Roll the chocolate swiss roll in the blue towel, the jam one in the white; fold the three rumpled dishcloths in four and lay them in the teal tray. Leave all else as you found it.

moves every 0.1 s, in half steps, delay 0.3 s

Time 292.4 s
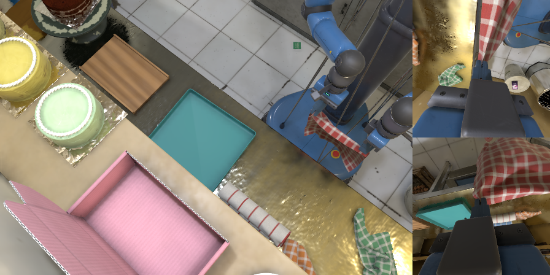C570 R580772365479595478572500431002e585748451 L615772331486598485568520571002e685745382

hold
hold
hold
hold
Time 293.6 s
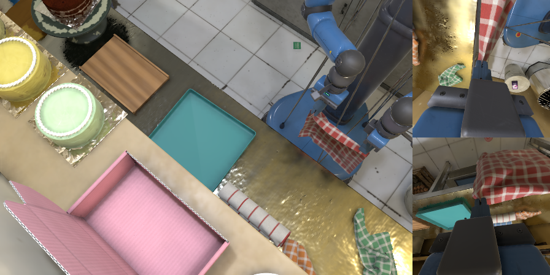C570 R580772365479595478572500431002e585748451 L615772331486598485568520571002e684745382

hold
hold
hold
hold
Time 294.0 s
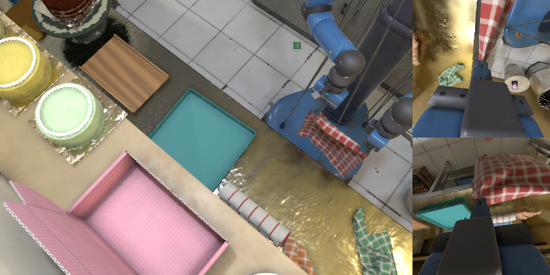C570 R580772365479595478572500431002e585748451 L615772331486598485568520571002e684745382

hold
hold
hold
hold
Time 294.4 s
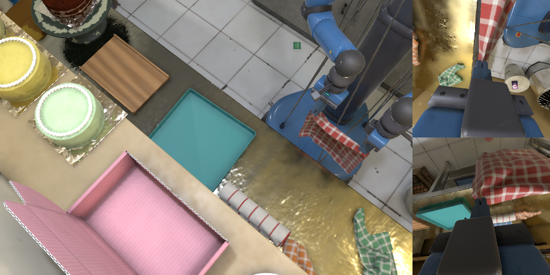C570 R580772365479595478572500431002e585748451 L615772331486598485568520571002e684745382

hold
hold
hold
hold
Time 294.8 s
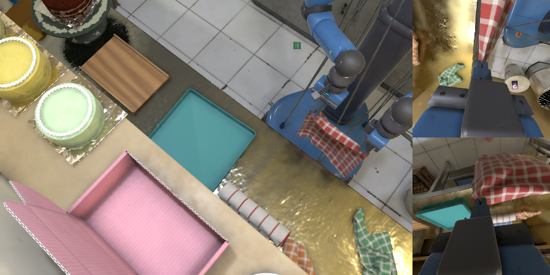C570 R580772365479595478572500431002e585748451 L615772331486598485568520571002e684745382

hold
hold
hold
hold
